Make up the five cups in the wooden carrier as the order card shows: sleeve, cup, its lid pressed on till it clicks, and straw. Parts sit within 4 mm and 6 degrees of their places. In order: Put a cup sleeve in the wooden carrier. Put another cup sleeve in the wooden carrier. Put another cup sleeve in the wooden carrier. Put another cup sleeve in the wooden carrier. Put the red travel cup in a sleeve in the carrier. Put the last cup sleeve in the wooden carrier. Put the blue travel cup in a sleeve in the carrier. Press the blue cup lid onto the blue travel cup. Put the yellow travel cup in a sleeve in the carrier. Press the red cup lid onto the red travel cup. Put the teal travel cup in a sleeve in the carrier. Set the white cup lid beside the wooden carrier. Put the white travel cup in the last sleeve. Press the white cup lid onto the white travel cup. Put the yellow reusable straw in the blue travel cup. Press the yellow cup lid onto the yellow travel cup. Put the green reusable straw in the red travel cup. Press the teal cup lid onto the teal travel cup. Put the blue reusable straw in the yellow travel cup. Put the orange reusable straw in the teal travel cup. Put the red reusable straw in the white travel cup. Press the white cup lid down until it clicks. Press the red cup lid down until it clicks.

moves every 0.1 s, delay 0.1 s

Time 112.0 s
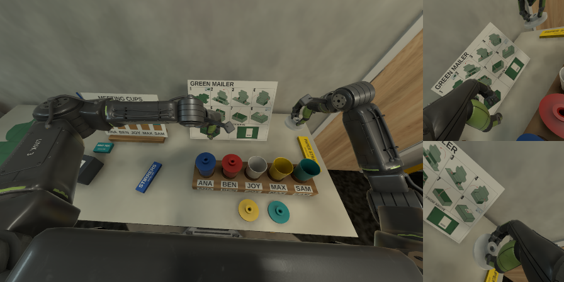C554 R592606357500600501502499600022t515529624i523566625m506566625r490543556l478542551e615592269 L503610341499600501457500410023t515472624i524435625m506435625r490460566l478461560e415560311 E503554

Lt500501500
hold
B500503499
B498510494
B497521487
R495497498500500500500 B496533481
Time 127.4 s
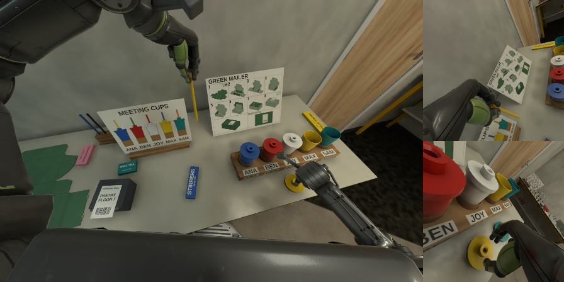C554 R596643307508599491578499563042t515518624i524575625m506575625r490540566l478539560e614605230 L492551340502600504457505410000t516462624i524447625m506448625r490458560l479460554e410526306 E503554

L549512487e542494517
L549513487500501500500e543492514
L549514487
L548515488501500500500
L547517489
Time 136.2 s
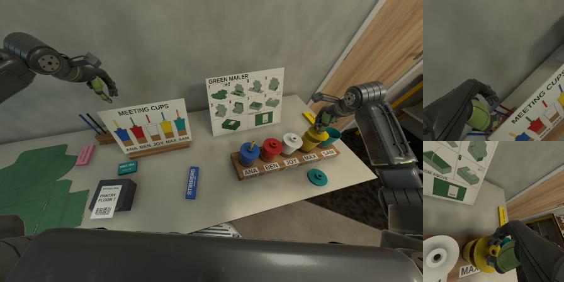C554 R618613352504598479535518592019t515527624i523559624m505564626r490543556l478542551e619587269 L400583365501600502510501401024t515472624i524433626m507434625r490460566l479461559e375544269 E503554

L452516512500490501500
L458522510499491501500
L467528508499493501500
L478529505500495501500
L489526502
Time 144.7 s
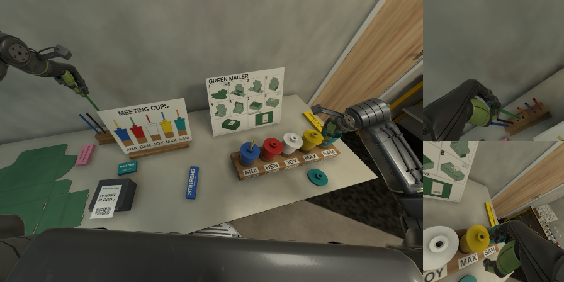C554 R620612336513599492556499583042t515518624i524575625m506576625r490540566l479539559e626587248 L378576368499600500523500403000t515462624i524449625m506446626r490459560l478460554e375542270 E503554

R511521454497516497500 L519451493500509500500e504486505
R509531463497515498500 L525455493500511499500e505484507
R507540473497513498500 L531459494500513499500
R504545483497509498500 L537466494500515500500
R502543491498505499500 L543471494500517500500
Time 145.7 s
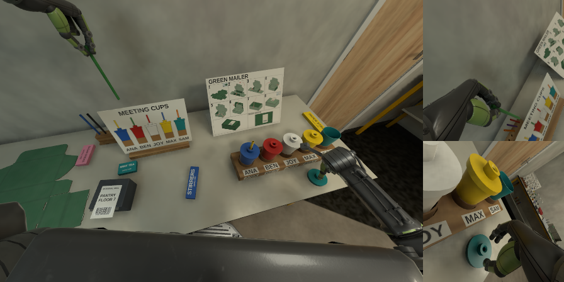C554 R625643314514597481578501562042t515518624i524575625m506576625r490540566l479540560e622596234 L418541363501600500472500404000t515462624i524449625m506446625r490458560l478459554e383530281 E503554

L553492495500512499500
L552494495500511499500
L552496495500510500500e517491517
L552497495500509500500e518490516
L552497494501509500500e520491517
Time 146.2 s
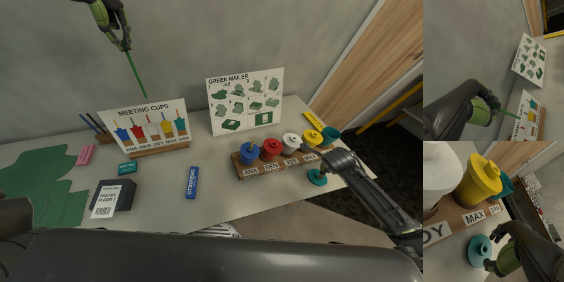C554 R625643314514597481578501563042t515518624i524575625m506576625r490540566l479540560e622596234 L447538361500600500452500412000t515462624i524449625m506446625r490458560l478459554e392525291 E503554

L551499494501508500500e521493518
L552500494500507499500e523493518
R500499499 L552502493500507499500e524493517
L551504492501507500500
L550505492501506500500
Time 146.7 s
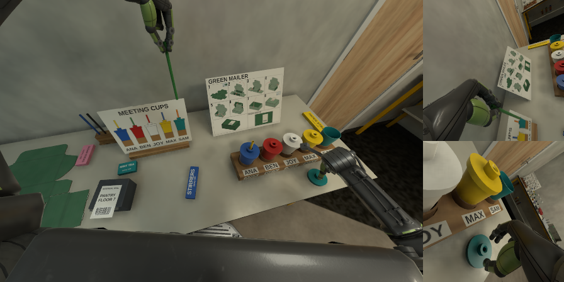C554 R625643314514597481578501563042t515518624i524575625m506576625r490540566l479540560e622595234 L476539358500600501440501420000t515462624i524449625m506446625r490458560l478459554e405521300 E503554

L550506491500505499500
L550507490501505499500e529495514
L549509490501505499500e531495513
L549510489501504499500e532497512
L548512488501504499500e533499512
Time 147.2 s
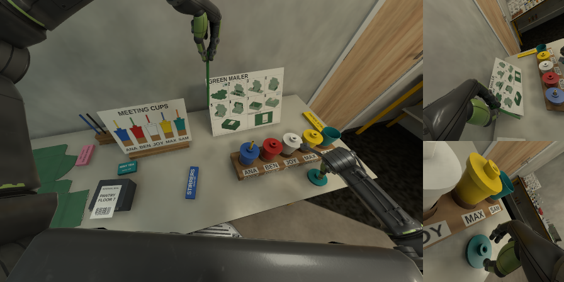C554 R625643314514597481578501563042t515518624i524575625m506576625r490540566l479540560e622596234 L504543354501600502432502427000t515462624i524449625m506446625r490458560l478459554e421518308 E503554

L547513487501504499500e534500511
L547514487501504499500e535500509
L547515486501503499500
L546516485501503499500
L545517485501503499500
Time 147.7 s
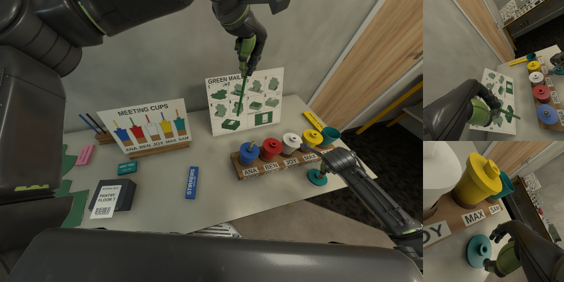C554 R624643314514597481578501563042t515518624i524575625m506576625r490540566l479540560e621595234 L528550348502600503428503431000t515462624i524449625m506446625r490458560l478459554e437518312 E503554

L545519485501503499500
L544520485501503499500m500505498r500500499l501500499e539506501
L543521484501502499500e538505498
L539522485501502498500
L535522486
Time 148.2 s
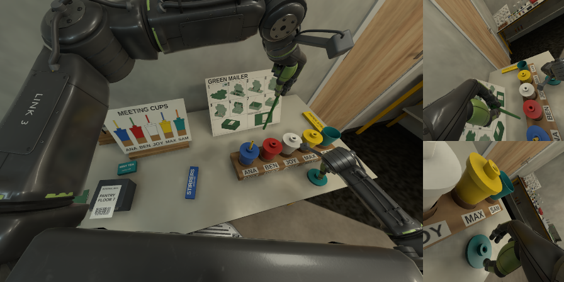C554 R624643314514597481578501563042t515518624i524575625m506576625r490540566l479540560e621596234 L556563340503600504424505435000t515462624i524449625m507447626r490458559l479459553e461523314 E503554

L525519489501501499500
L515515492
L506508496
hold
hold
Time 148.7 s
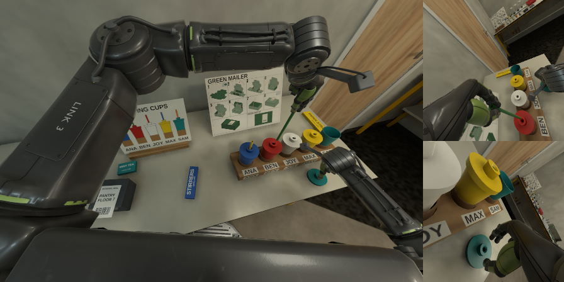C554 R624643314514597481578501563042t515518624i524575625m506576625r490540566l479540560e621596234 L567572337504600505423506436000t515462624i524449625m507447626r490458559l479459553e468526313 E503554

hold
hold
L498499498
L497499498
hold
hold
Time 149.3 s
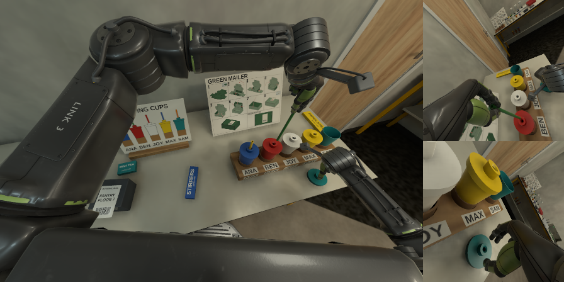C554 R624643314514597481578501563042t515518624i524575625m506576625r490540566l479540560e621596234 L566572337504600505423506436000t515462624i524449625m507447626r490458559l479459553e468526313 E503554

hold
R498507500501500499500 L496501497
R497515500 L493504496
R497515500 L494508497
R498510500t500506500i500495500m500495500 L497511498
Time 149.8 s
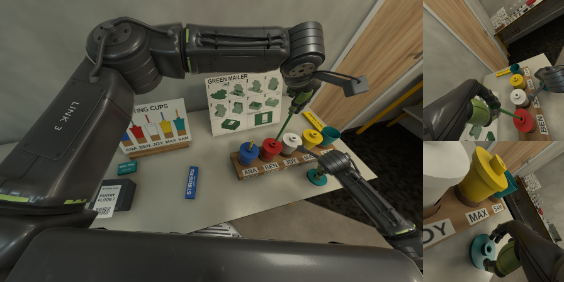C554 R624648315515597482578500563042t515518624i524575625m506576625r490540566l479540560e619598234 L565574336504600505423506436000t515462624i524449625m507447626r490458559l479459553e466527314 E503554

R499505500t500512500i500489500m500489500 L499511498
Ri500489500m500489500 L499509499
Rt500501500i500498500m500499500 L499509499
Rt500502499r500500498l500500499 L499509499
R499502498t501502499r500500497l500500497
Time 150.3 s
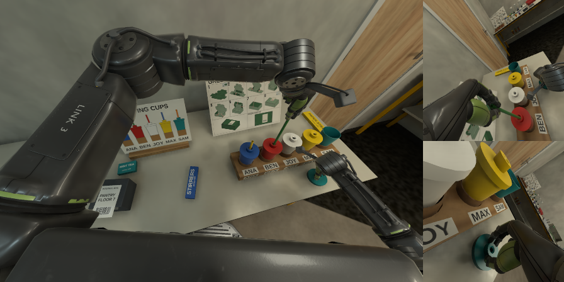C554 R624649315515597483578499563028t515525624i524567625m506568625r490540566l479540559e619598234 L565579336504600505423507436000t514462624i524448625m507448625r490458559l479459553e467530315 E503554

Rt501506499i500498500m500497500 L499504500
Rr500500497l500500498 Lt502493499i499504499m499502500
Rr500500497l500500498
Rl500500498
Rt500505499m500499499r500501498l500501498
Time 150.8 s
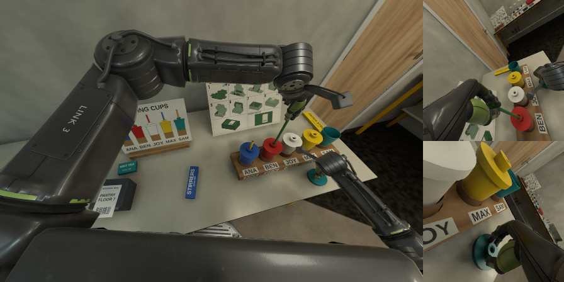C554 R624649315515597483578499563025t515526624i524567625m506566625r490540561l479540555e619598234 L565580336504600505423507436000t514461624i524448626m506449625r490458559l479459553e467530315 E503554

Rr500501498l500501498 L499498498
L499483499
L499468499
L499474499t501497499m500501499
Lr500500501l500500501
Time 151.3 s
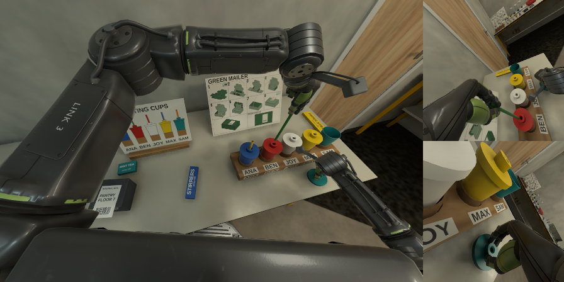C554 R624649315515597483578499563025t515526624i524567625m506566624r490541559l478541553e619598234 L565571336504600505423507436000t514460624i524448626m506449625r490458559l479459553e467527314 E503554

hold
hold
hold
L502505499
L504512499
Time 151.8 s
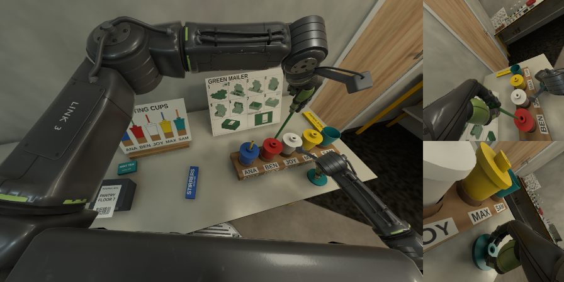C554 R624649315515597483578499562025t515526624i524567625m506566624r490541559l478541553e619598234 L565572336504600505423506436000t514461624i524448626m506449625r490458560l478459554e467527314 E503554

L502514499
L500513499
L499511498
L499510498
L499509499
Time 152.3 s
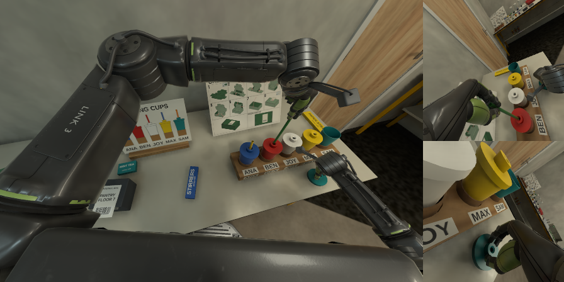C554 R624649315515597483578499562025t515526624i524567625m506566624r490541559l478541553e619598234 L566579336504600505423506436000t514461624i524448626m506449625r490458560l478459554e468531315 E503554

L499508500
L499505499
hold
hold
hold
L501516500499500502500e506515501
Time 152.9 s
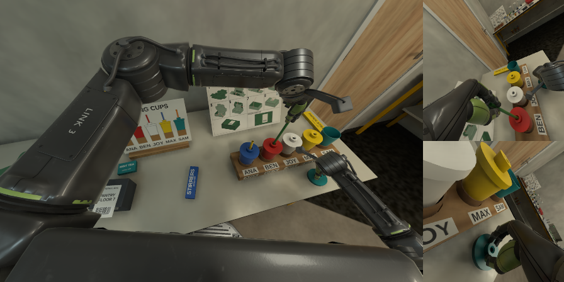C554 R624649315515597483578499563025t515526624i524567625m506566624r490541559l478541553e619598234 L566582336504600505423506436000t514461624i524448626m506449625r490458560l478459554e468532315 E503554

L503534501499500503500e510530502
L501544500e508540503
L498545500e501539503
L497541499e500539500
Re502498501 L497533500e501533499
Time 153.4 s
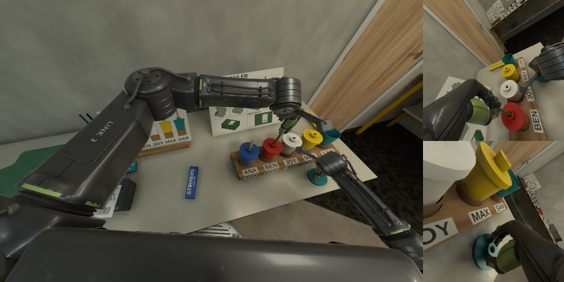C554 R624650315515597483578499563024t515527624i524566625m506566624r490541559l478541553e619598234 L566602336501600504423503436000t514461624i524448626m506449625r490458560l478459554e470552316 E503554

L498523500e501524498
L498515499t501496499r500501501e501518498
L499506499t501499499i500500499m501497500r500500502l500500501
L499505499t501506500i501492500m501490501r500502503l500500502
L499504500t500511500i500490500m501486501r500502504l501502504
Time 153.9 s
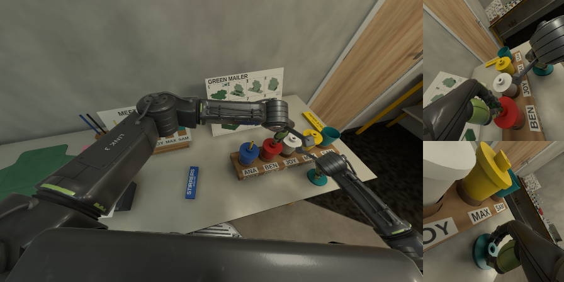C554 R624650315515597483578499563024t515527624i524566625m506566625r490541559l478541553e620598234 L566612336501600504423504437000t515461624i524447626m506448624r490459561l478459555e470560316 E503554

L498505499t500511501i500488500m500486501
L499503499t500507500i499491499r500500502l501501503
L499502499i499495500m500498500r500499501l500500502
Lr500499501
hold
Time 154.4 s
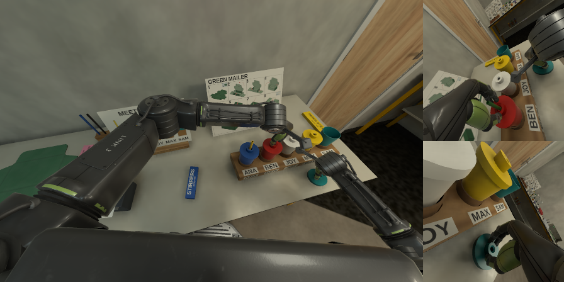C554 R624650315515597483578499563024t515527624i524566625m506566625r490541559l478541553e620598234 L566615336501600504423503437023t515472624i524434625m506433625r490460565l479461559e470561315 E503554

hold
R498489498t501508499i500497500m500495499 L500486500501500501500
R499475499t501513497i499495499m500493498r500501498l500500499 L500473500
R501459501499499500500t501510498m500494498l500501498 L499467499
R501451503499497501500t500508498m500494498 L493467499500499500500t500501500
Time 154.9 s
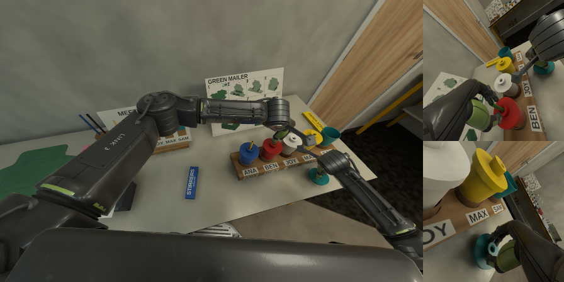C554 R624643315515597482578500563022t515529624i524565625m506566625r490542558l478541553e622595235 L566608336500600505423503436023t515472624i523434626m506434625r490460566l479461560e470557316 E503554

R502448508499495501500i500496499r499501498 L480471501500497500500e486484505
R504450515498494502500 L466476504500495500500e473485508
R509457526497491503500e508486527 L455480507500493500500e464487508
R513467534496488504500 L450484507500492500500e459491506
R517475542497488503500t500510498m500494498l500500499 L449483507500492500500
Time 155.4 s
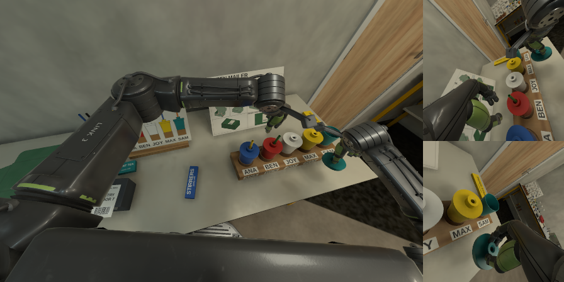C554 R627617324514597480569505572022t515528624i524565625m506566625r489543556l478542551e626585247 L550594339500600505429504430024t515473624i523434626m506434625r490460566l479461560e453548319 E503554

R517487546496488503500t501511497i499496499m500493498 L448488507499492501500
R519489547496488503500t501513497i499495499 L448488507499492500500
R518490546497489502500m500492498 L447488507499492500500e457493495
R515493540498490502500e486493539 L447489506500492501500
R512495532498491501500m499492497 L447489507500492501500
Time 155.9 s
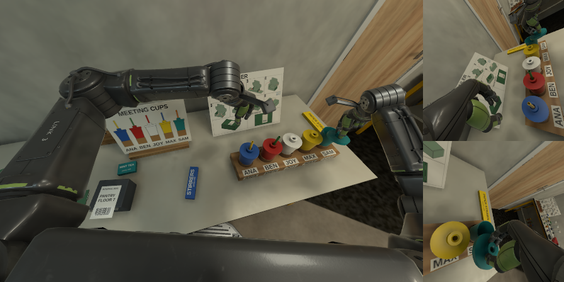C554 R638611349512596475552515584021t515529624i524565625m506566625r489543556l478542551e620583269 L522588342499600505440503420024t515473624i523434626m506434625r490460566l479461560e428547316 E503554

R507502521498493500500 L447492506499492500500e457496486
R505504513500496500500 L447489507500492500500
R502508507500498500500 L447492506500492501500
R501506503t500508498i499497499m500494498 L447493507500493501500
R500503502 L447494508499493500500
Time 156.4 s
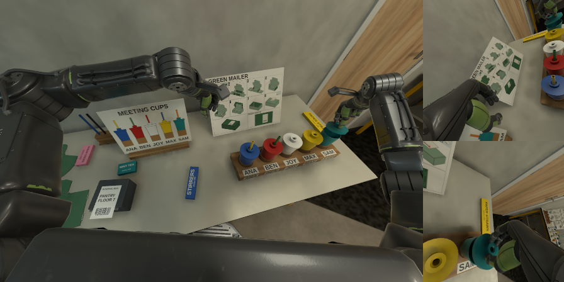C554 R642612358513596473544518588021t516529624i524565625m505565625r489543556l478542551e617580276 L496583346499600504452503412024t515473624i523434626m506434625r490460566l479461560e410545309 E503554

R499500500501499500500 L447494508499493500500
R499499499t500509498i500497499 L447494507500493500500
L446495507500493500500e468499470
L446496507500493500500e472498470
L447496507500493501500
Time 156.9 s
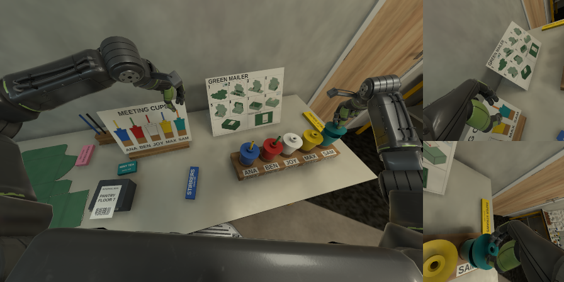C554 R642613359513596474543518589022t515528624i524565625m506565625r489543556l478542551e617580276 L464580350498600503466503406024t515473624i523434626m506434625r490460566l479461560e387545290 E503554

L447496507500493501500
L446498508500493500500
L446498508500493500500
L447498507500493500500
L447499506500492500500
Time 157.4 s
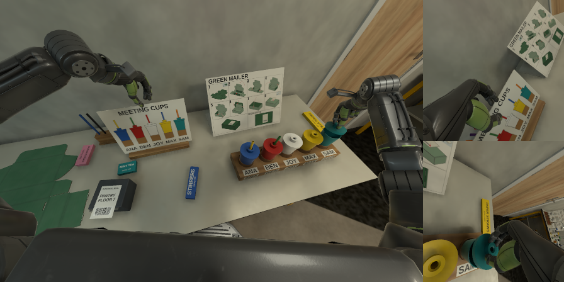C554 R642613359513596474543518589022t515528624i524565625m506565625r489543556l478542551e617581276 L435579355498600503478502402024t515473624i523434626m506434625r490460566l479461560e377547275 E503554

L447499507500492500500
L447500507500492500500
L447501507500492500500
L447501507500491500500e496498489
L448502507500490500500e498498492
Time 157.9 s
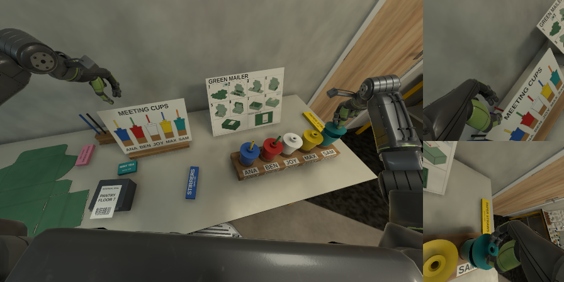C554 R642613359513596474543518589022t515528624i524565625m506565625r489543556l478542551e617580276 L406580359498600502494502400024t515473624i523434626m506434625r490460566l479461560e373548265 E503554

L448504507500490500500e499500495
L448504507500489500500e500501499
L447504507500488501500
L448508507500488501500
L450513507500487500500
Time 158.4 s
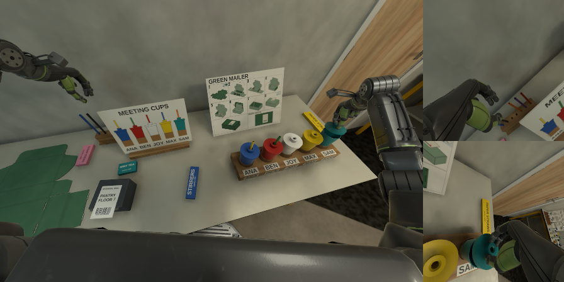C554 R642613359514596474543518589022t515528624i524565625m506565625r489543556l478542551e618581276 L377583363498600501515501401024t515473624i523434626m506434625r490460566l479461560e373548264 E503554

L453516507500487500500
Rt499509498i500498500 L459523505500488500500
L468528504500490500500
L481527502501494500500
L492521500501497501500
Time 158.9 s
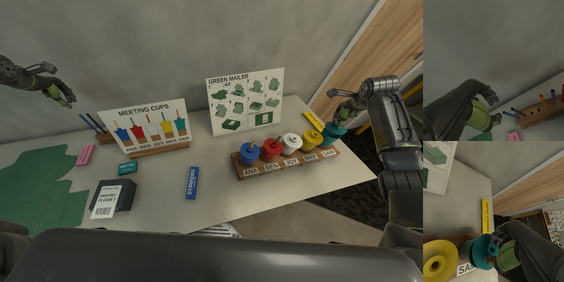C554 R642613359514596474543518589022t515528624i524565625m506565625r489543556l478542551e618581276 L355595366499600500535500406024t515473624i523434626m506434625r490460566l479461560e374551268 E503554

L497511499
L500503499
L502499499500500500500
hold
L501498499
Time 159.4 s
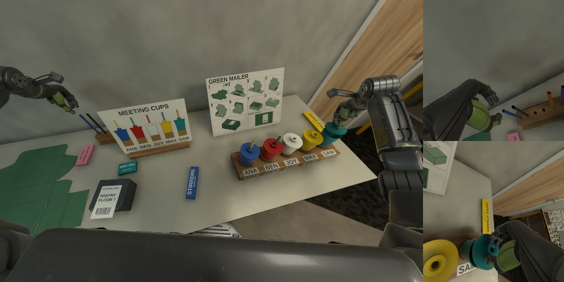C554 R642613359514596474543518589022t515528624i524565625m506565625r489543556l478542551e618581276 L353600366499600500537501407024t515473624i523434626m506434625r490460566l479461560e374552268 E503554

hold
L501499498
R500499499 L502499498
hold
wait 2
R501503499500498500500
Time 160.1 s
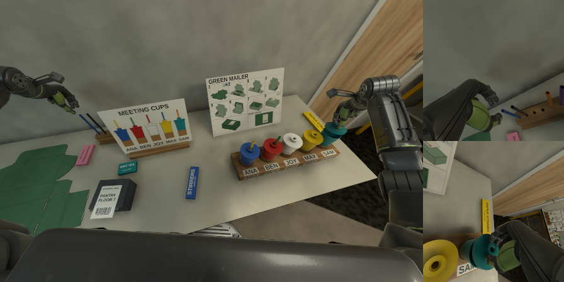C554 R642613359514596474543518589022t515528624i524565625m506565625r489543556l478542551e618581276 L354600366499600500537501407024t515473624i523434626m506434625r490460566l479461560e374552268 E503554

R503506498500497501500
R503509498500498501500
R501509498 L501498499
R498506496
R498501494
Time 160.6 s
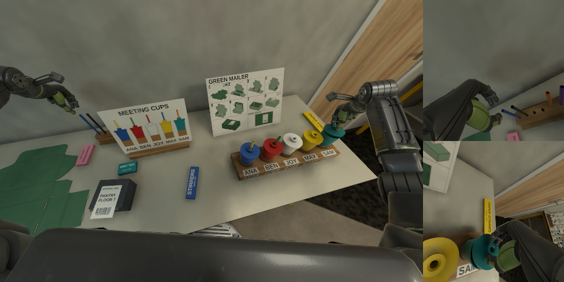C554 R643617359514596474540518590022t515528624i524565625m506565625r489543556l478542551e618582275 L354600366499600500537501407024t515473624i523434626m506434625r490460566l479461560e374552268 E503554

R498500493
R498500494502500499500
R499502495506500497500
R500503496509501496500
R500503497509501496500
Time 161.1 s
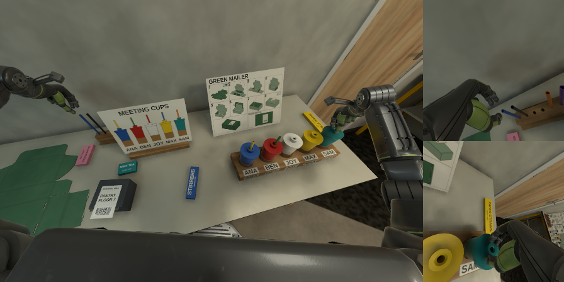C554 R642618356516596479540514591022t515528624i524565625m506565625r489543556l478542551e620584270 L354600366499600500537501407024t515473624i523434626m506434625r490460566l479461560e374552268 E503554

R500504498508501497500
R500508498505501498500
R501512499t501510497i499498499m501493497
R501515499t501512497
R501517498t502514496i499498500m500493497
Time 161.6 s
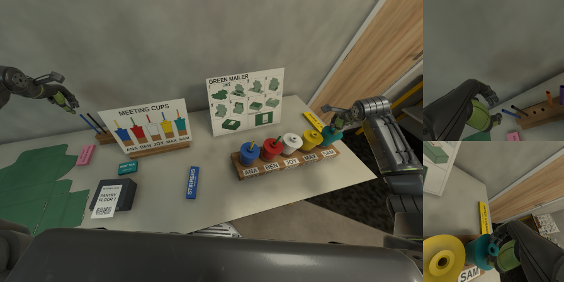C554 R642620357521597491542499591022t514527624i523563624m506565625r489543556l478542551e622587265 L354600367499600501537501407024t515473624i523434626m506434625r490460566l479461560e375552269 E503554

Rt502515496i500496499m500495498
hold
R501508498
R501500498
R501492498
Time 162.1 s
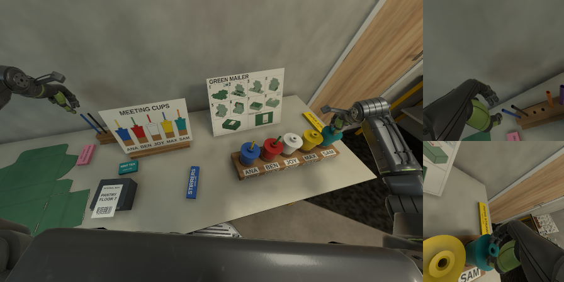C554 R642620357521597491542499591021t514528624i524563624m507565624r489543556l478542551e622587265 L354600367499600500537501407024t515473624i523434626m506434625r490460566l479461560e375552269 E503554

R500485498
R499483498t501508498i499497499m499495498
R499487498
R500492498
R501495499t500510498i499496500m500494499
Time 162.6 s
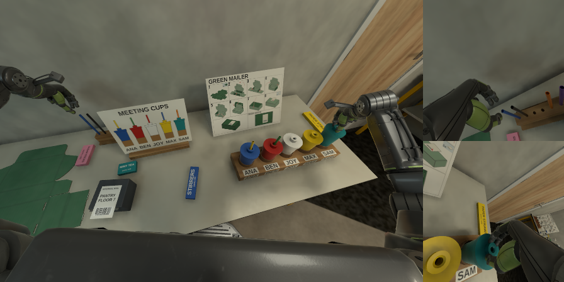C554 R642614356520597489542501591022t515528624i524564624m506566624r489543556l478542551e622585265 L354600366499600500537501407024t515473624i523434626m506434625r490460566l479461560e374552268 E503554

Rt500512497i499495499m500494498
Rt500513497i499494499m500493498
Ri499494498
hold
hold
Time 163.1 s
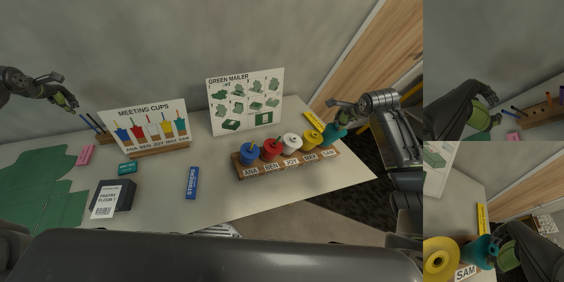C554 R642613356520597489542501591021t514528624i523563625m506566625r489543556l478542551e622585265 L354600366499600500537501407024t515473624i523434626m506434625r490460566l479461560e374552268 E503554

R500505499t500510497i499496499m500495498 L501512498
R499512500501500501500t500509498i500497499 L502525497500500499500
R499514500t500507498i500498499m500496499 L502528497
R500510499 L501522498e501503502
R500505498t500506499l501500501 L500512499e501500503
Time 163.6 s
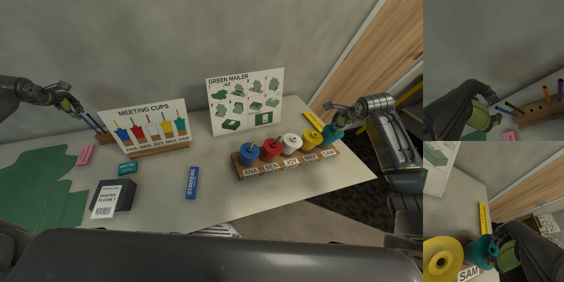C554 R641618357519598490542501591022t514528624i524564625m506566625r489543556l478542551e621587264 L354610366499600500537500407024t515473624i523434626m506434625r490460566l479461560e374554268 E503554

Rt500505499r500500501
Ri499498500
Rt500504499i500499500m500497499 Lt500495500i500506500m500505500
Rt500502500m500499500
Rt500499500i500501500m500501500r500500499 L501499499i500506500m500505500
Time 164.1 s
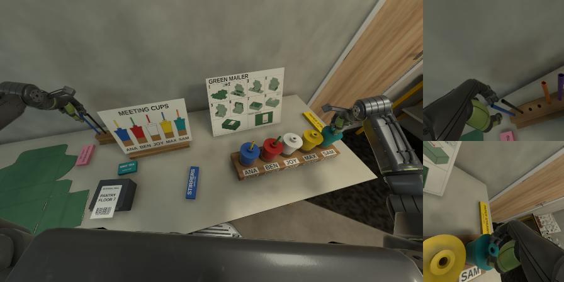C554 R641619356520598490542501591023t514527624i524564625m506566625r490543557l478542552e621587264 L354612366499600500537500407019t515471624i524436626m506436626r490460566l479461560e374554268 E503554

Rt500497500i500503500m500503500 Lt500496500i500507500m500506500
Rt500495500i500506500m500505500 Lt500496500i500506500m500505500
Rt501494500i500507500m500507500r500499504l500499501 Li500507499m500506499
Rt501496500m500505500l501497503 Lt500496500i500506499m500506499
Ri500504501l501498505 Lt500496500m500505500
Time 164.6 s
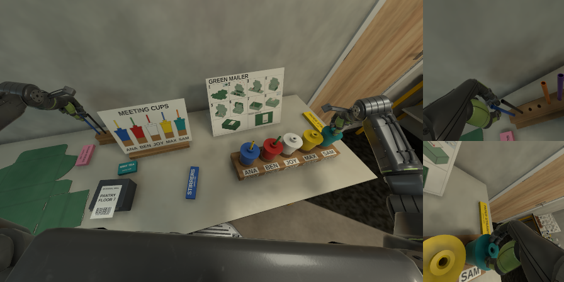C554 R641619356520598490542501591035t514521624i524570625m506572625r490542558l478541552e621587264 L354612366499600500537500407004t515465624i524446625m506445625r490460566l479461560e374554268 E503554

Rr501497504l500499503 Lt499500500i500501500m500499500
Rr500498504l500500502 Lt500495498i499501499m500501499r500500499l500500499
R500498499l500500502 L500497499r500500497l500500497
R501489499r500500502 L500485499t501494498i499503499m499504498l501500497
R499477499t500506500i500494500m500495500r500501502l501500503 L501472499r500500497
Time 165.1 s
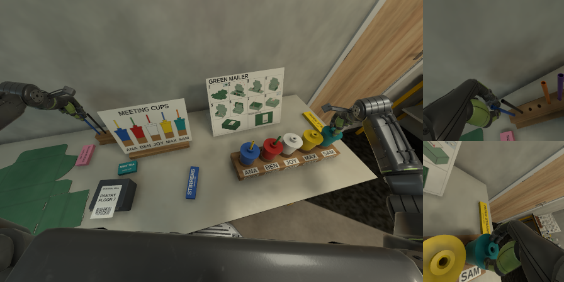C554 R641619356520598490542501591038t515520624i524573626m506573625r490539564l478539557e621587264 L354612366499600500537500407002t515463624i523448625m507446625r490460565l479461559e374554268 E503554

R492471498500501501500r500501502 L502466497r500500497l501499498
R482469496500502502500i500494500m500495500 L502465494500501500500t500496499m500502499
R472467493501503503500t501502500m500499500 L507462489499504500500t500497499m500501500r500499498l500499498
R465465490501505504500t501505499i500496499m500497499r500500498l500500498 L512458484498508500500
R462465489500504506500t500502500i500499500m500499500r500500499l500499500 L519456480498513500500i500502499
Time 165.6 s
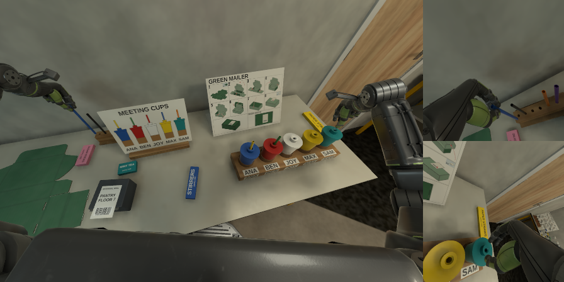C554 R632602354516598490545501589026t515526624i524566626m506568625r490540566l479539559e621584268 L356592363499600499533500406001t515463624i523448625m506447625r491459560l479460555e373549264 E503554

R460466489500501507500i500501500m500499500r500500501l500500501 L524455479497516499500t501496499
R459467490500496506500t500499500r500500501 L530457480497517499500t501495499m500502499
R458469493499492506500t500499500i500501500e498487515 L535461481497518500500i499503499
R456472497500491506500e503478513 L540466481498518500500r499499499l500500499
R455474499502492505500e503476513 L544470482499518499500
